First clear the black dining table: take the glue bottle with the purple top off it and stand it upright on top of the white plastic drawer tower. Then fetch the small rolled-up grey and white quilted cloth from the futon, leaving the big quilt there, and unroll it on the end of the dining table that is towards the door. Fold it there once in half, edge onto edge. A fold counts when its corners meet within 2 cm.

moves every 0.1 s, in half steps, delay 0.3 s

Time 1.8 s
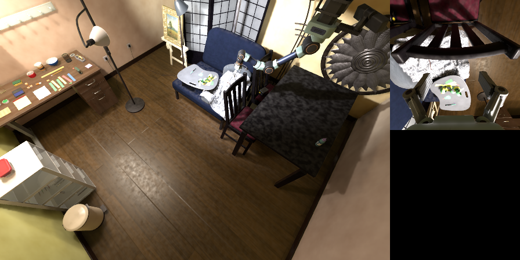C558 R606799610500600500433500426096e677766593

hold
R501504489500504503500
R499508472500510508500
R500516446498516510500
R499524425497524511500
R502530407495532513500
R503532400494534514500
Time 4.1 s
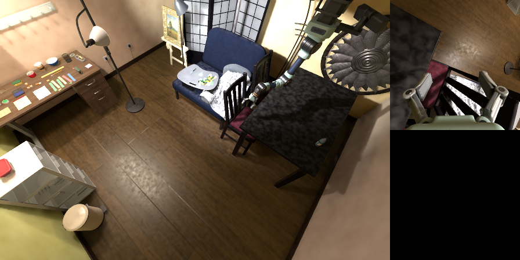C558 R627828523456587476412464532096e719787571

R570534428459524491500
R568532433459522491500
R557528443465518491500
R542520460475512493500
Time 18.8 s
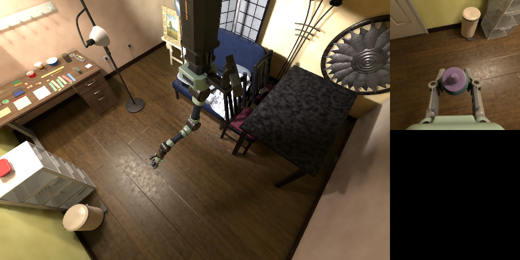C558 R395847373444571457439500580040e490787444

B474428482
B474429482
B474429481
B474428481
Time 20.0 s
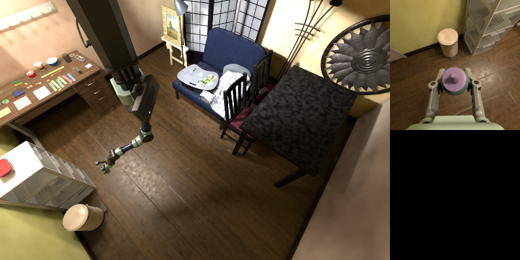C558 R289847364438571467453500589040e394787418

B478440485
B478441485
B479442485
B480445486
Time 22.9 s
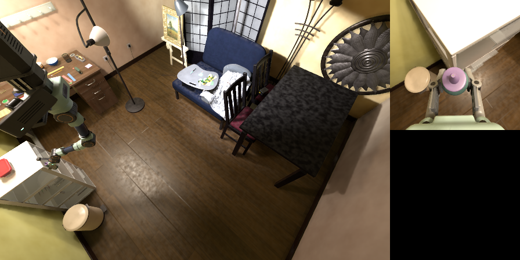C558 R168847374432571479471500596040e278787408

R497416500
R493404498
R485406498
R456426499
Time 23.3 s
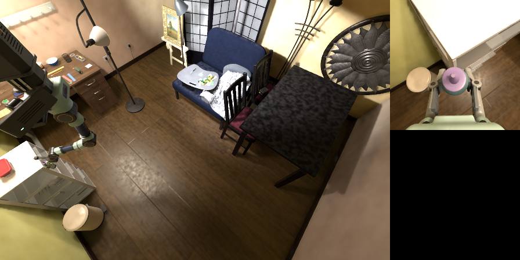C558 R168839374432571479471500596040e280787409

R426452499
R409478498
R405496497
R404502498
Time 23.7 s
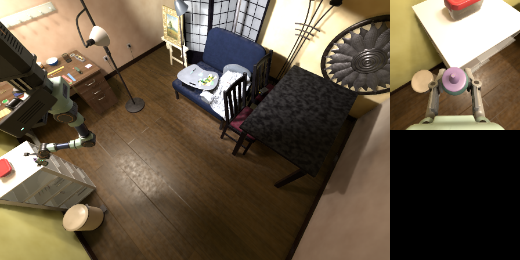C558 R164820374433571479471500596040e276787408

R407504498
R409506498
R414510500
R443522500
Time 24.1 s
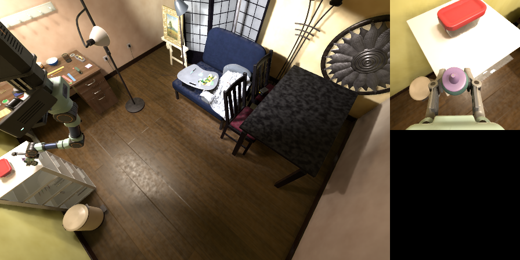C558 R144818374433571479471500596040e257781404

R476538500
R497540500
R500524500
R503514500
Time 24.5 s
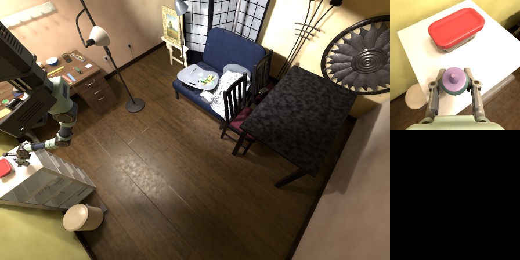C558 R126821373432571479471500596040e240771401

hold
hold
R500506500500500500532
hold
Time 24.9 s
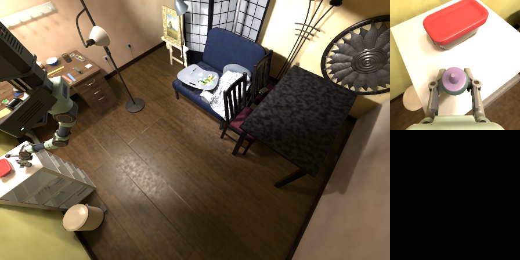C558 R126826373432571479471500596040e238769401

hold
hold
hold
hold
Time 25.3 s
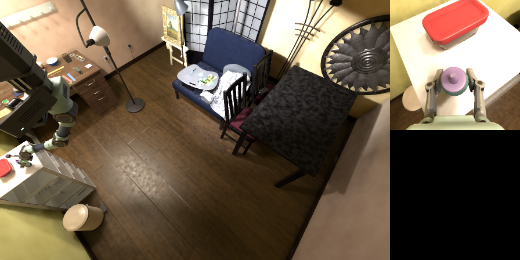C558 R126827373432571480471500596055e238769401

R510496502500500500504
R522488507
R540480512500500500510
R559470517
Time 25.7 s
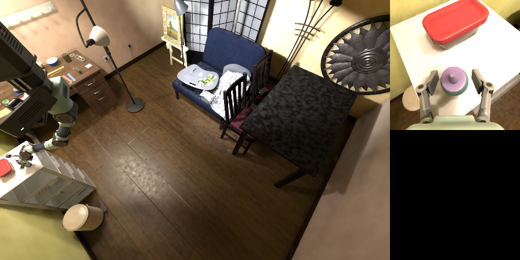C558 R126827373432571479471500596072e238769401

R574468514496506496509
R583466503489516491500
R586468487484528485500
R591474472477540478500
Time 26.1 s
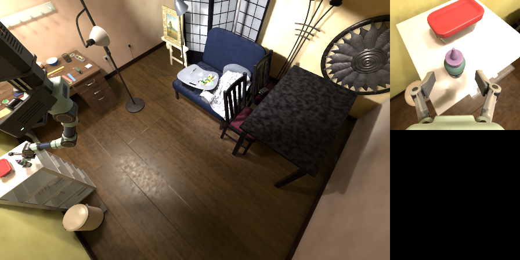C558 R136822376432571480471500596086e248776403

R591480463472548475500
R592482462472550475500
R592480465473552476500
R592480468477556478500
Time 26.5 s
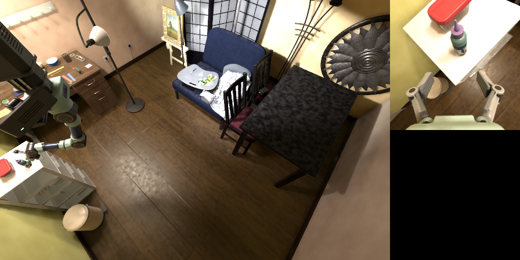C558 R156815373438577485496517599090e263783404

R592480473478558479500
R596480478478558482500
R596480483481560485503
R593480486484560485500
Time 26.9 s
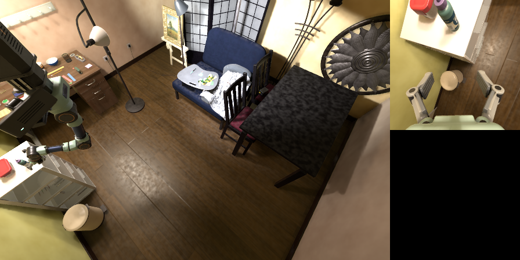C558 R176811366446584492538532587090e272785403

R590480489486560488504
R588480493486560491500
R571484495489548494500
R555488496492538494500
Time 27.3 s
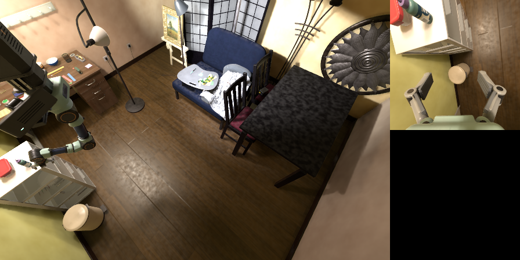C558 R197806362454589502574537556094e278787402

R533494497496522496500
R513498499500510497500
R503500500
hold
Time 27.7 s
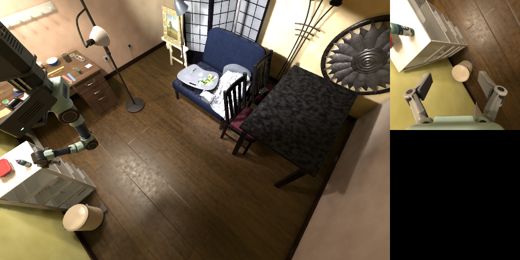C558 R211803362459591510589537526095e282787403

hold
B500501500
B499503499
B498506498
B497510497
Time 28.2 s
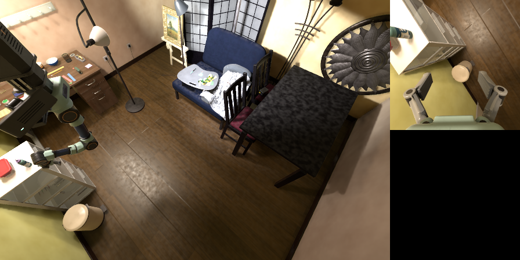C558 R212803362461591511590536524095e282787402

B496513496
B495516495
B493519494
B492523493
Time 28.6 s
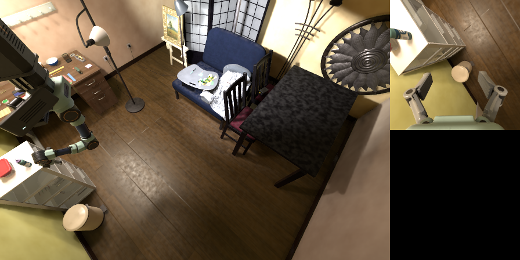C558 R214803363461591511590536524095e284787404

B492526493
B491529492
B490532490
B489535489
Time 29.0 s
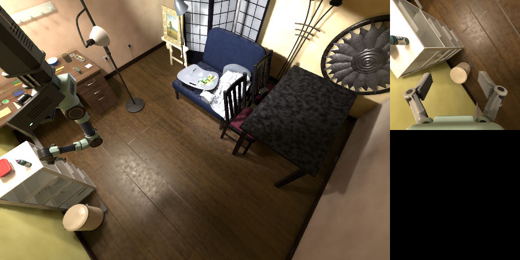C558 R219803370461591512591536522095e291787409

B488537489
B487540488
B486544487
B486546486
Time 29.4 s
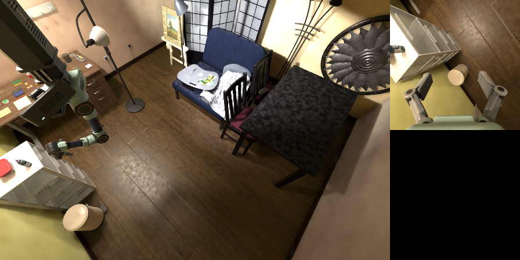C558 R230803381461591513591536519095e302787418

B485548486
B485551485
B484554484
B483555483
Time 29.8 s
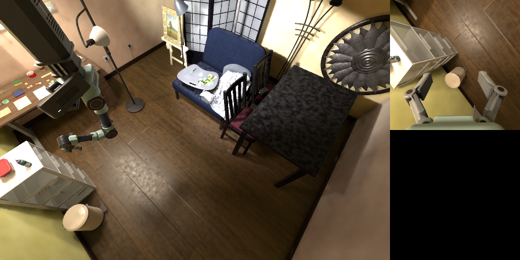C558 R245803395462591515592536516095e318787429

B482556483
B482559483
B481563482
B480563481
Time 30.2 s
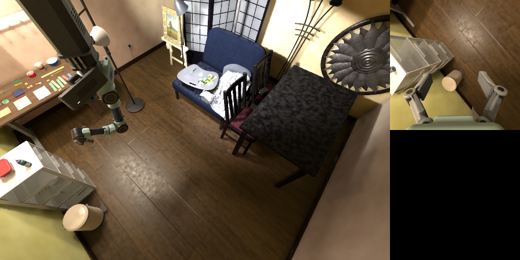C558 R263803412463591516593536511095e339787443

B480564480
B480566480
B479568480
B479569479
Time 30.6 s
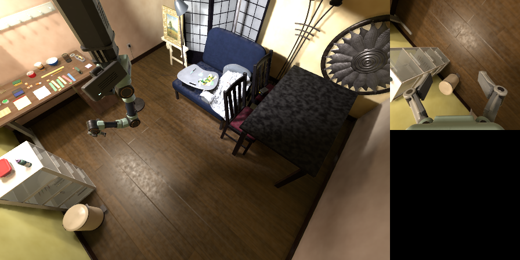C558 R286803430464591518593536506095e363787457

B479569479
B478572479
B478572479
B478571479
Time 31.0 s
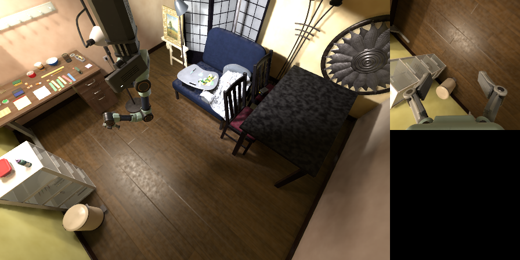C558 R312803449465591521593536500095e390787470

B478571479
B478572478
B479572478
B478573478
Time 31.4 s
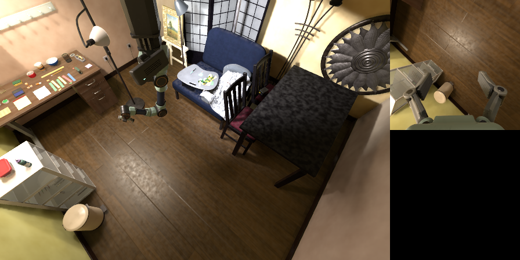C558 R341803467466591523593536494095e420787483

B478572479
B478573478
B478572478
B478571479
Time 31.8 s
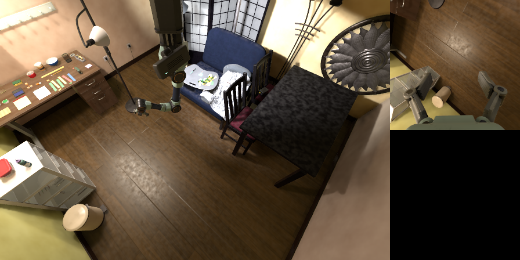C558 R371803483468591525593536488095e451787494

B478572479
B479569480
B479568480
B479567480
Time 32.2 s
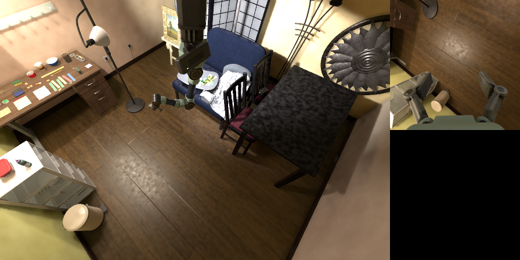C558 R402803497469591527592536482095e483787503

B480565480
B481564481
B481562481
B481562481
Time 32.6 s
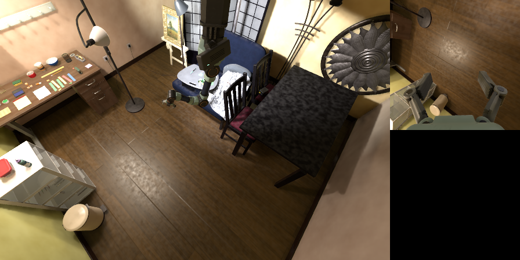C558 R433803509471591529590536476095e514787510

B482559482
B483556484
B483554484
B484552484
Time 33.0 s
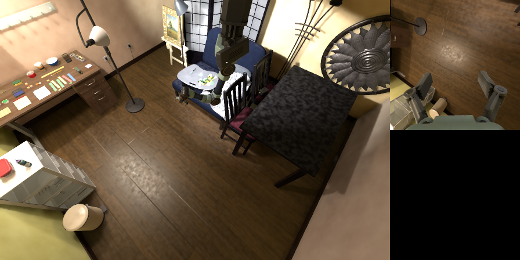C558 R462803518473591531589536471095e543787514

B484550485
B485547486
B486545487
B487542487
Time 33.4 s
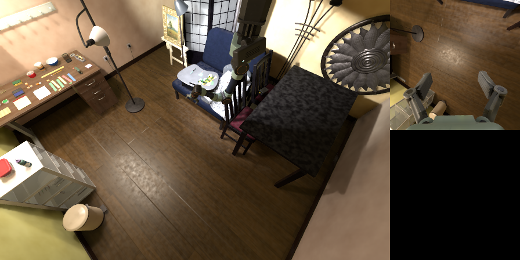C558 R487803524475591532587536467095e568787516

B487541488
B488538489
B489535490
B490531490
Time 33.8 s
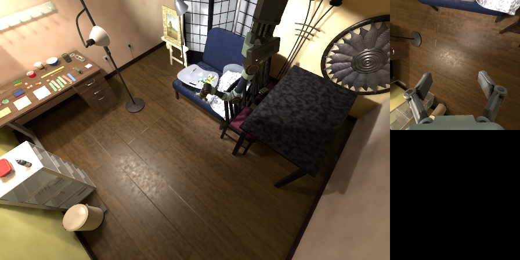C558 R508803528476591533586536463095e588787517

B491528491
B492525492
B493522494
B494519495
